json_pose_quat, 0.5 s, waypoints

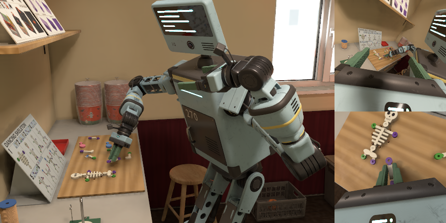R 411 -286 874, 54 18 -82, 32 -95 0, 15. L 334 336 1354, 30 -94 -16, -90 -33 27, 110. Base. Camera 867 1186 1528, -44 -86 -27, -89 46 -2
{"right": {"position": [0.411, -0.286, 0.874], "rotation": [0.047, -0.941, -0.156, -0.297], "gripper": 0.015}, "left": {"position": [0.334, 0.336, 1.354], "rotation": [0.451, 0.671, -0.361, 0.466], "gripper": 0.110}, "base": [0.000, 0.000, 0.000]}

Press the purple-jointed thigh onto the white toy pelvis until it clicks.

{"right": {"position": [0.411, -0.263, 0.866], "rotation": [0.091, -0.910, -0.284, -0.287], "gripper": 0.000}}
